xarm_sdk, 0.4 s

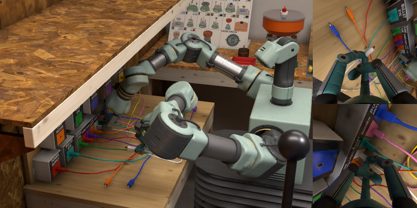R 632 -2 43, 55 -1 -83, -83 2 -55, 18, tips 0 28 100, 6 9 145, -9 9 145. L 432 189 81, 59 0 -81, 81 0 59, 13, tips 0 -28 100, 7 -3 143, -7 -4 143. Base. Camera -32 1433 846, 28 -86 -42, -95 -30 -1
right.set_servo_cartesian([632.0, -2.2, 43.2, -146.4, 0.2, -91.5])
right.set_gripper_position(110)
right.move_thumb(0.0, 28.3, 99.8)
right.move_index(6.5, 8.6, 145.0)
right.move_middle(-8.5, 9.2, 145.0)
left.set_servo_cartesian([431.5, 189.2, 81.4, 143.7, 0.3, 90.1])
left.set_gripper_position(79)
left.move_thumb(0.0, -28.1, 100.3)
left.move_index(7.1, -3.3, 143.2)
left.move_middle(-7.1, -3.7, 143.2)
base.move(0.0, 0.0, 0.0)

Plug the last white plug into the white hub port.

right.set_servo_cartesian([625.7, -2.7, 37.5, -145.5, 0.2, -91.7])
right.set_gripper_position(0)
right.move_thumb(0.0, 27.4, 100.2)
right.move_index(-1.5, -2.3, 138.5)
right.move_middle(-1.3, -0.2, 140.5)
left.set_servo_cartesian([433.6, 189.1, 80.2, 143.9, 0.3, 90.1])
left.set_gripper_position(0)
left.move_thumb(0.0, -28.0, 100.4)
left.move_index(-3.0, -0.5, 137.3)
left.move_middle(2.2, -2.2, 138.2)
base.move(0.5, -0.1, 0.0)
